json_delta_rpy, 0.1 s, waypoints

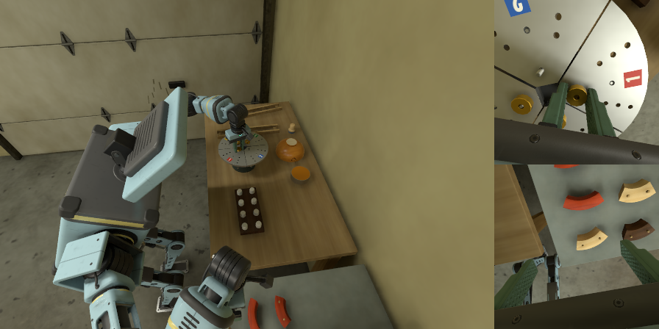R 420 -362 1025, 1 0 -100, 0 -100 0, 110. L 511 300 941, 0 0 -100, -95 -32 0, 25. Base. Camera 429 -549 1769, 10 66 -74, 99 -15 0

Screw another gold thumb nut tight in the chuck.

{"right": {"position": {"x": 0.2, "y": -0.2, "z": -0.2}, "rotation": {"roll": -0.1, "pitch": 0.5, "yaw": 0.0}}, "left": {"position": {"x": 0.0, "y": 0.1, "z": -1.0}, "rotation": {"roll": -0.3, "pitch": -0.1, "yaw": -48.5}, "grip": 0.00}, "base": {"forward": 0.0, "left": -0.3, "turn_left": 0.0}}
